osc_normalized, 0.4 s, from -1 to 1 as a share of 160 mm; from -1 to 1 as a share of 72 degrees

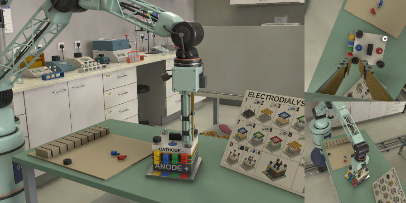R 938 -306 995, 0 0 -100, 13 99 0, 27. Base. Camera 1005 -1465 1397, -15 96 -23, 99 15 -3

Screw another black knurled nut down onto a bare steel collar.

[0.000, 0.000, 0.031, 0.001, 0.001, 0.363, 0.52, 0.000, 0.000, 0.000]
